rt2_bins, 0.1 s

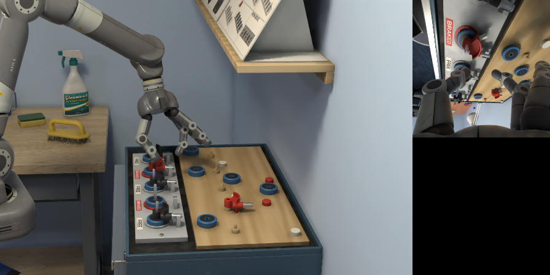R 556 15 98, 7 -32 -94, 99 -8 10, 46, tips 0 -36 176, 30 116 165, 0 33 178, -30 112 167. Base. Camera -168 -1582 799, 44 83 -35, 89 -46 2

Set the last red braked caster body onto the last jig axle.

0 133 111 128 128 128 130 177 128 128 128 128 130 126 128 128 128 128 128 128 128 128 128
